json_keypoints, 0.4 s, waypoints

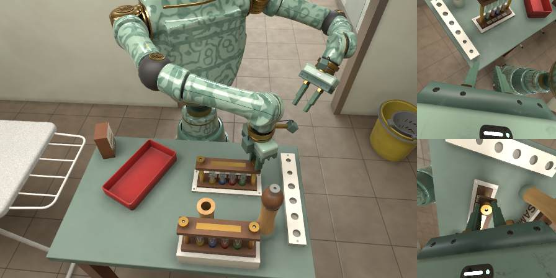R 573 -50 135, 0 0 -100, 100 -3 0, 23. L 461 182 173, 17 -62 -77, -97 -26 0, 33. Base. Camera 984 -366 808, -61 25 -75, 41 91 -3
{"right": {"points": [573.5, -50.1, 254.6, 551.9, -49.8, 134.6, 594.8, -51.0, 134.5]}, "left": {"points": [441.1, 256.4, 265.6, 435.2, 175.2, 173.4, 486.6, 188.9, 173.4]}, "base": [0.0, 0.0, 0.000]}

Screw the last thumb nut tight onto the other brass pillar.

{"right": {"points": [574.2, -49.5, 254.0, 561.6, -33.7, 134.1, 585.9, -65.3, 134.0]}, "left": {"points": [441.4, 256.6, 265.4, 435.5, 175.4, 173.3, 486.9, 189.1, 173.3]}, "base": [0.0, -0.1, 0.000]}
